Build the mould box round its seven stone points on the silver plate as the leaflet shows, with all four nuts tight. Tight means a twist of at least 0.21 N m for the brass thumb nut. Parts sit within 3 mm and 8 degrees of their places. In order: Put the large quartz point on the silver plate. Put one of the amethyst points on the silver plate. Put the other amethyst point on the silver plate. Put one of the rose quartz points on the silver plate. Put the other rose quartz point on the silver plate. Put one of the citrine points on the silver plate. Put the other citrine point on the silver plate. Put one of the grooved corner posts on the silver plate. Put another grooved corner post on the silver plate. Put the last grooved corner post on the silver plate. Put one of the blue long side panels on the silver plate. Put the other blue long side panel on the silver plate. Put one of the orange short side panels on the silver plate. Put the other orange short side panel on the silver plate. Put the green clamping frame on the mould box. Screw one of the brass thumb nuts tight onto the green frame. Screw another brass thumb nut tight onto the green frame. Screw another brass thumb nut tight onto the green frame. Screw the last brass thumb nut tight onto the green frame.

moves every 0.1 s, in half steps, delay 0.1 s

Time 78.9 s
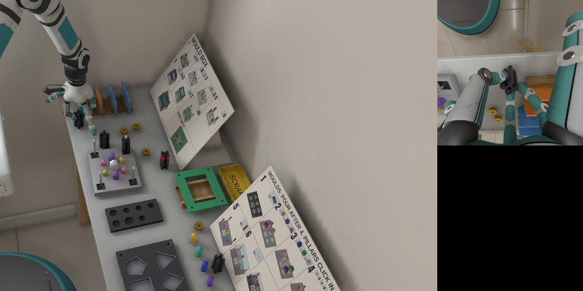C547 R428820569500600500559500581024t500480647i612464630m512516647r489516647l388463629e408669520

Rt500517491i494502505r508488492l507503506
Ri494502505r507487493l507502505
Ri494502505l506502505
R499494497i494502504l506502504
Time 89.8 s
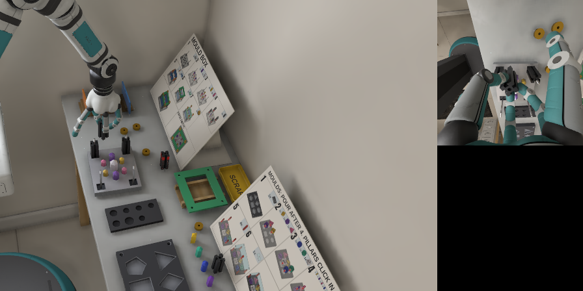C547 R454797536500600500575500434022t500482646i591471644m511516646r489516646l409470644e415649490

R509460414499536502500
R509468414498536499500
R509476414498536499500
R509484414498536499500
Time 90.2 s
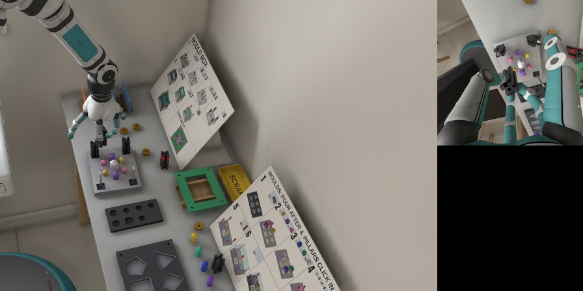C547 R456789520500600500558501418022t500482646i590471645m511516646r489516646l411471645e412643481

R508490418498534499500r505488494
R507494429500530500500
R504508452500520500500
R501520473497510501500m495485493
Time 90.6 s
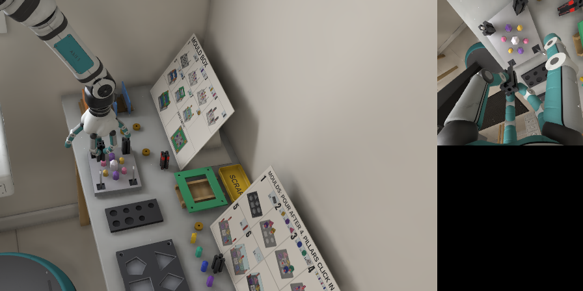C547 R458787503500600501535501406022t500482646i590471645m511516646r489516646l411471645e409640472

R500516488497504501500
R500504496
hold
hold
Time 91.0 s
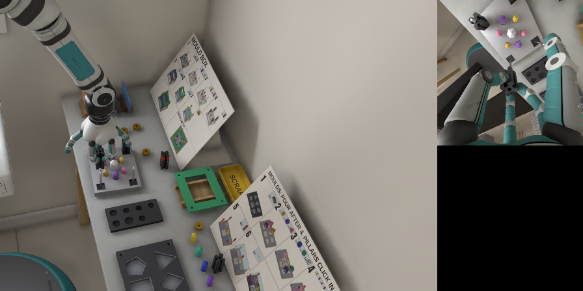C547 R458790500499600500530500405022t500482646i590471645m511516647r489516646l411471645e411641472

R499500497501498498500
R499506497502496496500
R500508496503496495500
R500508496
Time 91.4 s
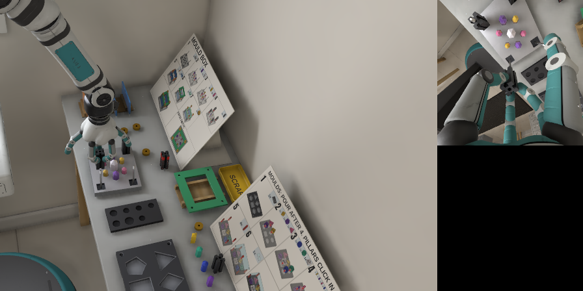C547 R458791500501600500532500405022t500482647i590471645m511516647r489516646l411471645e412641472

R500508496501498498500
R499510497
R499510497m495485492r504487494
R499508497
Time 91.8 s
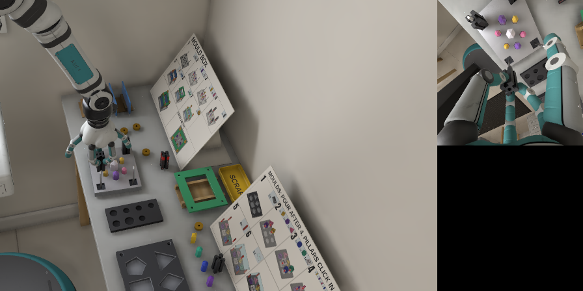C547 R458793499502600501533500406022t500482647i590471645m511516647r489516646l411471645e413642473

R499508497
R499510497
R499508497
hold
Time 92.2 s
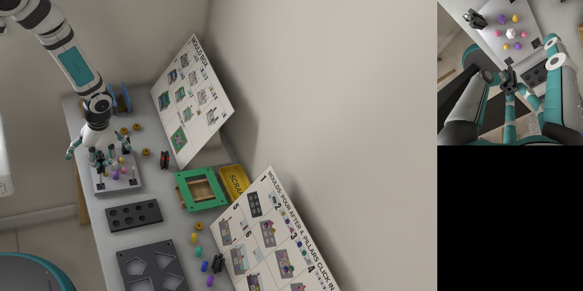C547 R458795499502600501533500406022t500482647i590471645m511516647r489516646l411471645e415643474

hold
hold
R499516497
R499538497
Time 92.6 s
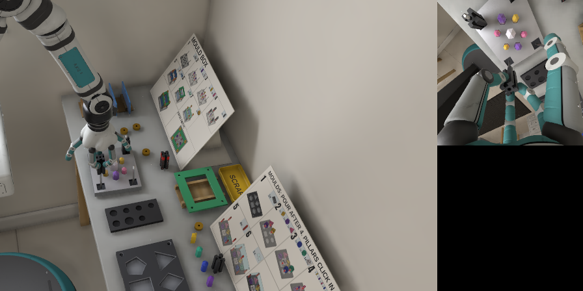C547 R458796499503600501533500406022t500482647i590471645m511516647r489516646l411471645e416643474

R499554497m496484491r503488494
R498558499
R498554499
R499544497
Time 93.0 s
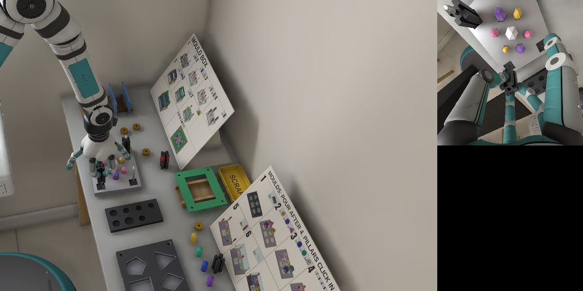C547 R458808499502600501533500406022t500482647i590471645m511516646r489516646l411471645e424649480

R499530497
R498520499
R498516499
R498516499
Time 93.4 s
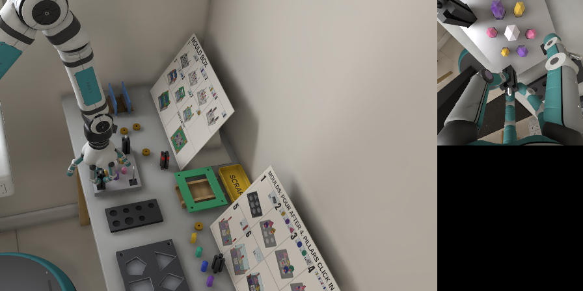C547 R458815499502600501533500406022t500482647i590471645m511516646r489516646l411471645e430654483

hold
hold
hold
Rt500509495m498492496r501494497
Rt500501500m499500500r500499500
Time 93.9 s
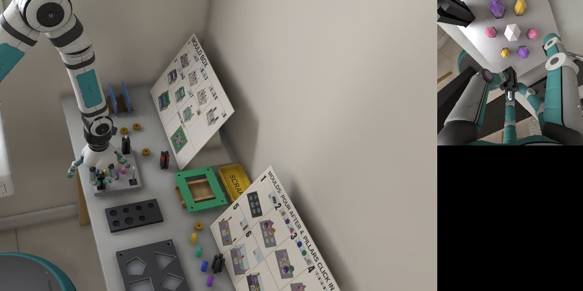C547 R458817499502600501533500406022t500482647i590471645m511516646r489516646l411471645e432656484

Rt500499500m500501500r500501500
Rm501500500
R499500497t500499499m501500499r499500499
Rt500498499i502499499m501500499r499500499l498499499
Rt500494500i503499499m504503500r496503500l497499499
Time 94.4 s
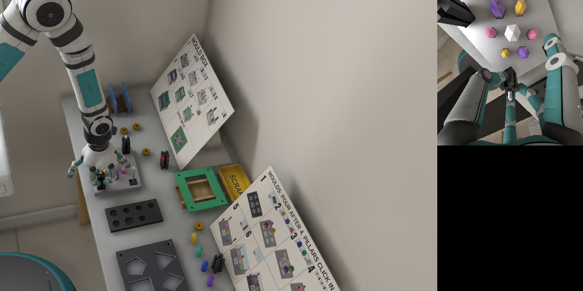C547 R458817499502600501533500406026t500480647i590471645m512518647r489518647l411471645e432656484

Rt500490500i512496493m507506500r494507500l487496493
Rt500493500i513496492m506506500l484495490
Ri511496492m502503500r497503500l485495490
Ri510496492l489496492
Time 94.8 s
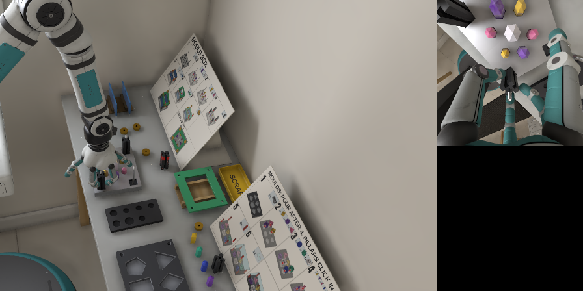C547 R458817499502600501533500406040t500472647i599468641m517522646r484522646l401468640e432656484

Ri510497492l492497494
R499486497i508497493r501500500
R499464497i505498495l498499498
R508444493500494500500
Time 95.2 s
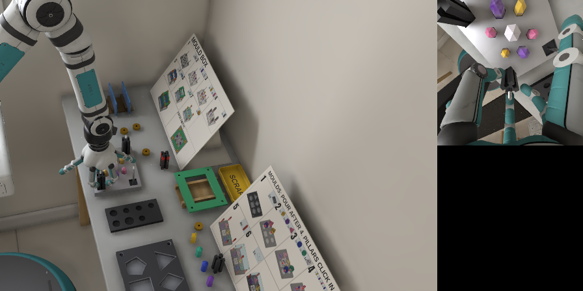C547 R458816499502600501533500406042t500471646i610464631m517523646r483523646l389464631e431656484

R524432481500486500500l498500498
R546440466499476502500
R570462452498464504500i501500500
R588482443497458505500l497499497
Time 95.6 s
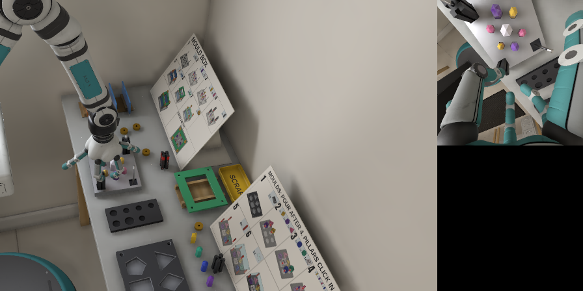C547 R463803496502600501543500410042t500471646i612463629m517523646r484523646l389464631e424648476

R590492440497456505500
R590494440498454504500
R588492439498454504500
R588494439498454504500
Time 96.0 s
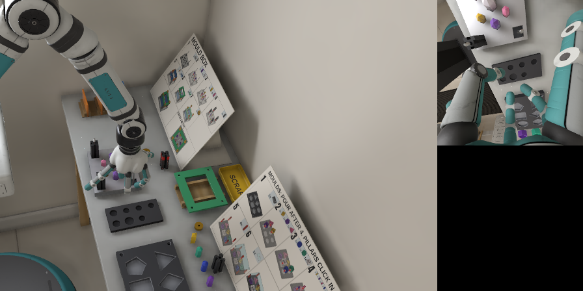C547 R483801483498600500570501429042t500471646i613463629m517523646r484523646l388464630e432651468

R590496440498454504500
R589500442498454504500
R589504442500454504500
R589508442501454503500
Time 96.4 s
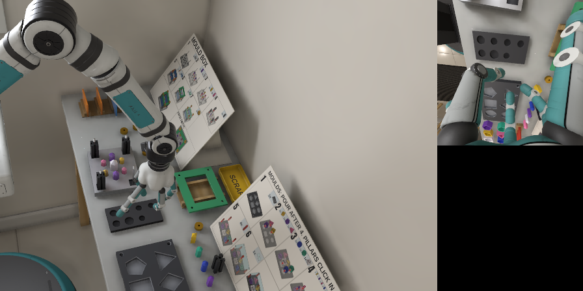C547 R505800469494600498592504461042t500471646i613463629m517523646r484523646l388464630e445661461

R589510442501456503500
R587512441500456504500
R587514441502456505500
R586516442503456504500
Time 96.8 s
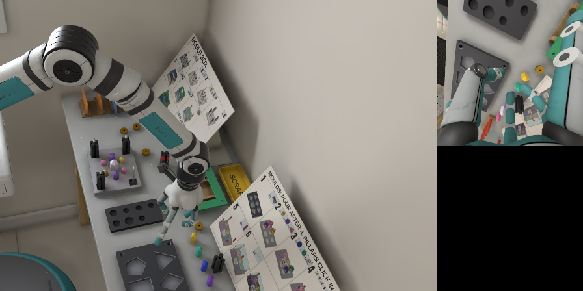C547 R524803456491600497599509494042t500471646i613463629m517523646r484523646l388464630e456674455

R586516442503454504500
R585514444503456504500
R580514446503460504500
R567512457501466503500
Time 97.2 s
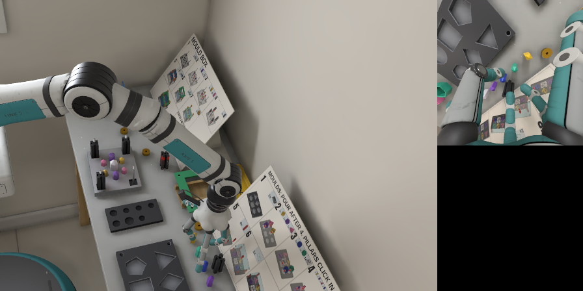C547 R541806445488599496596512524042t500471646i613463629m517523646r484523646l388464630e463688451

R550508468501474503500
R528504481502484501500
R511500492
hold
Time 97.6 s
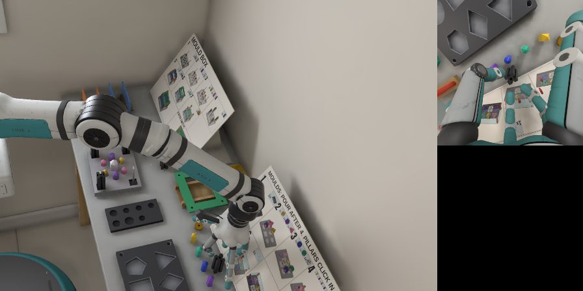C547 R553809437486599495589515543042t500471646i613463629m517523646r484523646l388464630e468705447

hold
hold
hold
hold
R496498503
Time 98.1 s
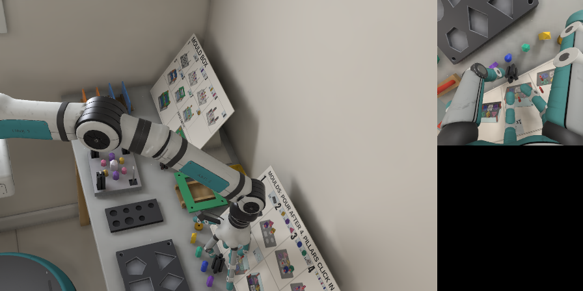C547 R553809437487599495589514543042t500471646i613463629m517523646r484523646l388464630e468705447

hold
R497496501
hold
hold
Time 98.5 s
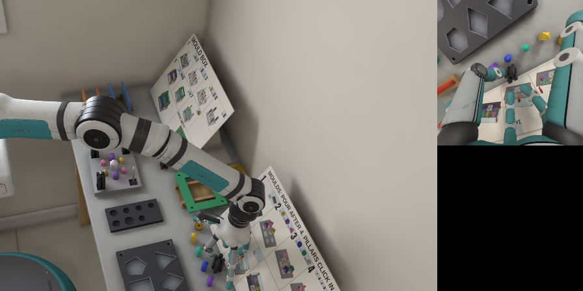C547 R553808437487599495589514543042t500471646i613463629m517523646r484523646l388464630e468704447

R498506499498506499500
R498516499496512498500
R498530499498510499500
R498540499500506500500
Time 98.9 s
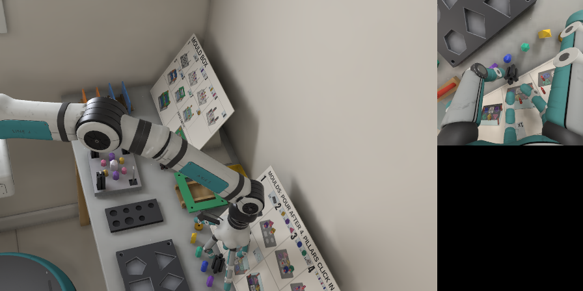C547 R553812437487599495592514537042t500471646i613463629m517523646r484523646l388464630e468707447

R498542499
R497532501
R497518501
hold
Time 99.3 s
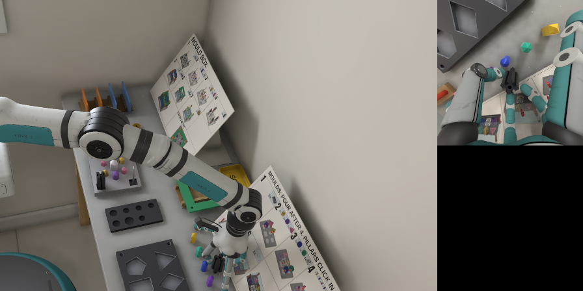C547 R553819437486599495592514536042t500471646i613463629m517523646r484523646l388464630e469712447

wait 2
Rt500501500m500499500r500499500l499500499
Rt500504500m498497500r502497500
hold
Rt500504500m497497500r502497500
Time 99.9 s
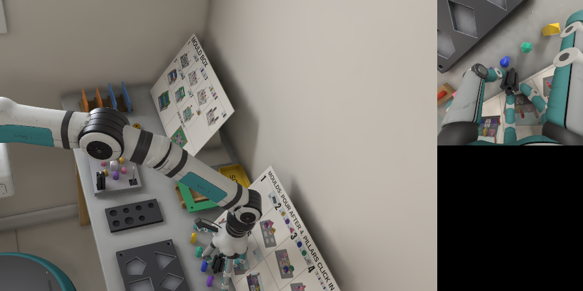C547 R553820437487599495592514536038t500473646i613463629m516522646r484522646l389464631e469713447

Rt500504500m497497500r502497500l498499498
Rt500504500m497496500r502497500
Rt500504500r502497500
Rt500504500m498496500r502496500
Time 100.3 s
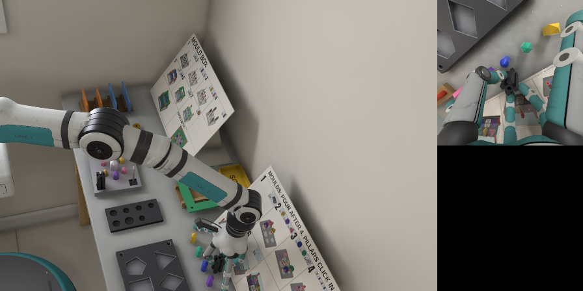C547 R553820437487599495592514536028t500479646i613463629m513518646r487518646l388464630e469713447

Rt500504500m497496500r502496500
Rt500501500m500499500r500499500
Rt500506497i499501501m497495497r503496497l501500500
Rt500512493i496501504m494491494r506492494l504501503
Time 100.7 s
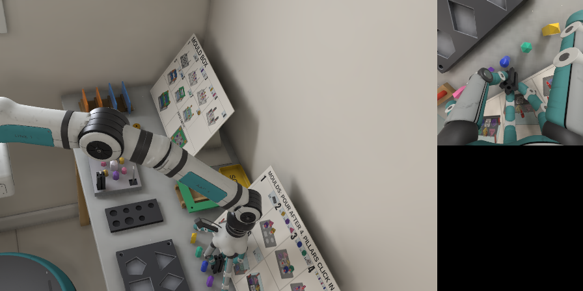C547 R553820437487599495592514536026t500480647i613463629m512517647r487517647l388464630e469713447

Rt500516490i493502506m492488492r508489492l506502506
Rt500515491l506502505
Ri494502505r507489494l505502504
Ri494502505m493488493l505502503
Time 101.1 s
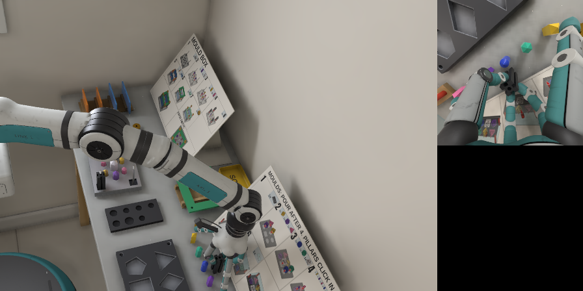C547 R553820437487599495592514536023t500482645i606465635m511516646r489517645l396466637e469713447

R497492501i494502505l505502503
R497474501i494502504l504501503
R496452503i497501502l506502504
R488430509
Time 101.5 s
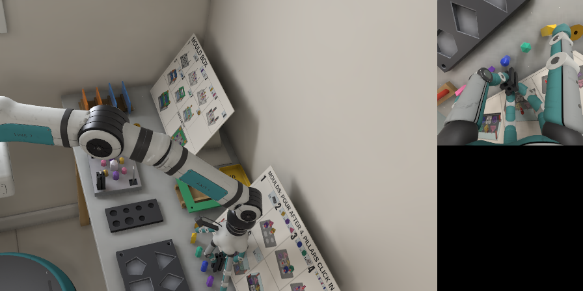C547 R553816437487599495592514536023t500482645i600467640m511516646r489517646l400468640e469711447

R475420521i497501502r506488494l501500501
R454434543500502500500t500514493l501500500
R436458563
R426474573500502500500l500500499
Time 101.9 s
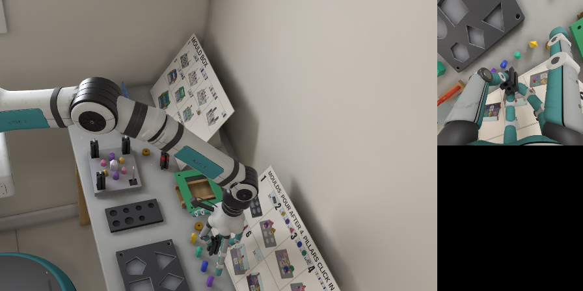C547 R544802446487599495592514536022t500482646i597468642m510516646r489516646l405469643e463688452

R422480576500502500500m494488493l502501501
R422482576l504501502
R423484574501502503500
R423484574
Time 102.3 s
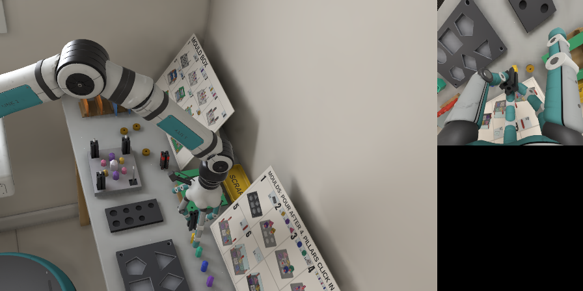C547 R527798463487599495593514534022t500481646i596469642m510516646r489516646l408470644e455673460

R423484574500502500500
R423484574500502500500l502501501
R423484574
R423484574502502501500
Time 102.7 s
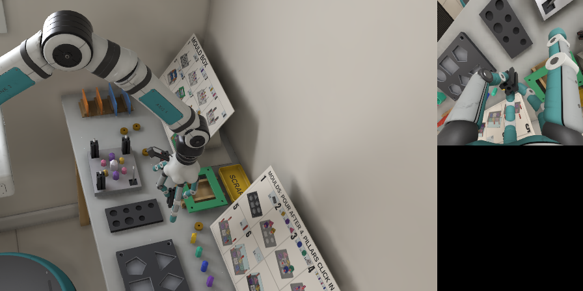C547 R513796477488599495593514533022t500481646i596469642m510516646r489516646l409470645e448665466

R424484572
R422484571501502503500
R424486572501502503500
R428486570502502501500
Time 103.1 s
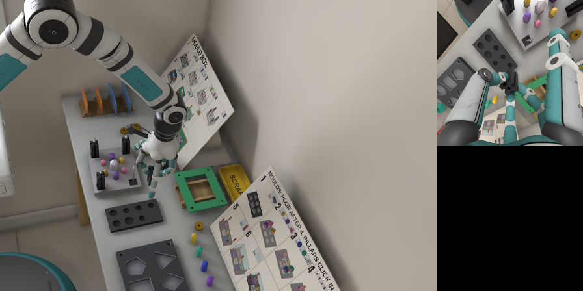C547 R497792494487599495594514532022t500481646i596469642m510516646r489516646l410471645e439657473

R434486562500502500500t500515492m495488494r505488494
R449488547500502500500
R465492531
R482494515
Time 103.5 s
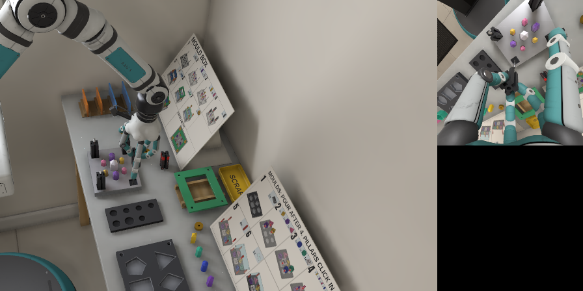C547 R484790506488599495594513530022t500481646i596469642m510516646r489516646l410471645e431653478

hold
hold
R500500496502500501500
hold
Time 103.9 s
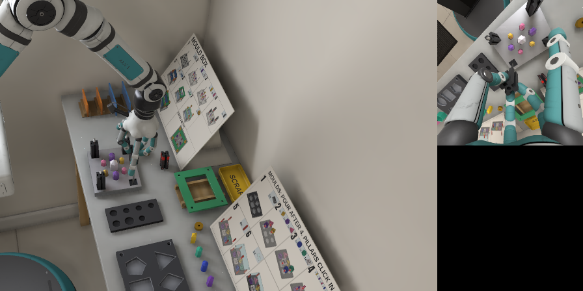C547 R483790508487599495594514530022t500481646i596469642m510516646r489516646l410471645e430652479

hold
Rt500515491m496487493
hold
hold
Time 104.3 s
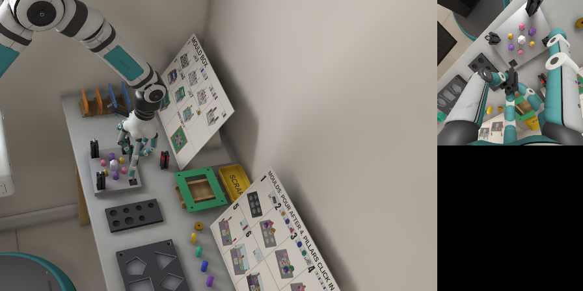C547 R483790508487599496594514530022t500481646i596469642m511515646r489516646l410471645e430653479

R498498495
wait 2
Rm496488494r504488494
hold
R498500499
R500504500499502497500
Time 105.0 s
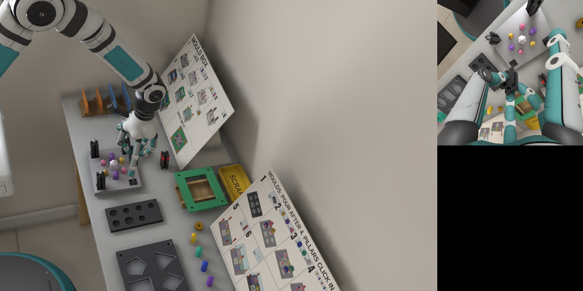C547 R483790507487599496594514530022t500481646i596469642m511515646r489516646l410471645e430652479

R501508498500502496500
R501510498500500496500
R501508498502500496500
R499508497501500498500
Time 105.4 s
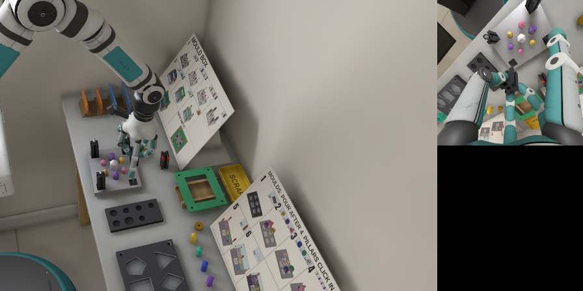C547 R483792508489599495595512530022t500481646i596469642m511515646r489516646l410471645e430653479

R499508497
R499510497
R499510497r503487493
R499508497
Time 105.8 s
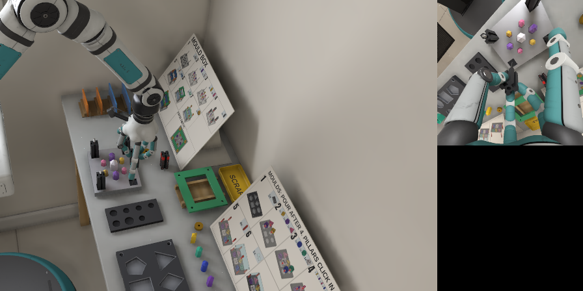C547 R483795508490599496595511530022t500481646i596469642m511515646r489516646l410471645e432654480

R499506497
hold
hold
hold
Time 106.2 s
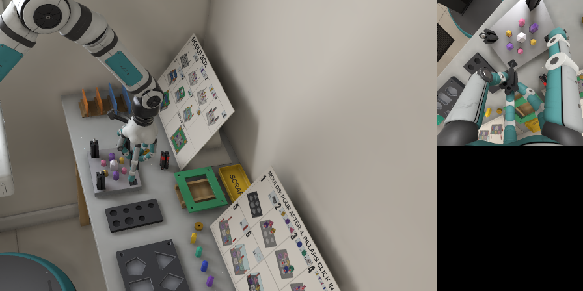C547 R483796508490599496595511530022t500481646i596469642m511515646r489515646l410471645e432655481

R499516497
R499538497
R499554497
R499558497
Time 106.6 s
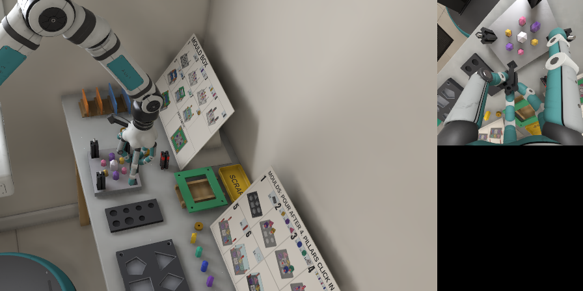C547 R483802508490599496595511530022t500481646i596469642m511515646r489515646l410471645e435657482

R499554497m497488494
R499544497
R498530499
R496520498
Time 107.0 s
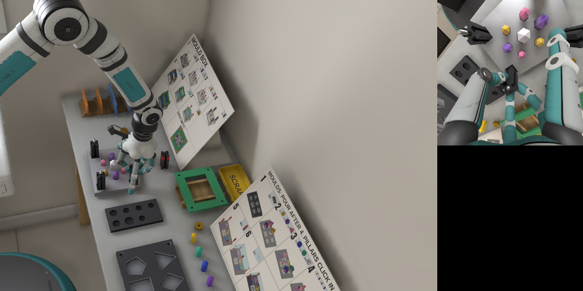C547 R483813508490599495595511530022t500481646i596469642m511515646r489515646l410471645e441664485

R499516497
R499514497
R499508497
hold
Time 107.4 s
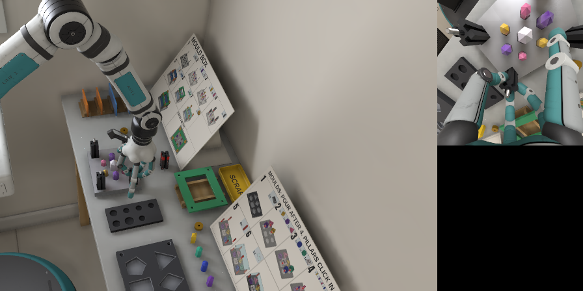C547 R483817508490599496595511530022t500481646i596469642m511515646r489515646l410471645e443667486

hold
Rt500512494m497491496r503491496
Rt500504498m499497499r501497499
Rt500499500m501500500r499500500
Rm501500500
Rm501501500r499501500
Rt500500499
Rt500497500m502503500r498502500
Rt500495499m504504499r497504499
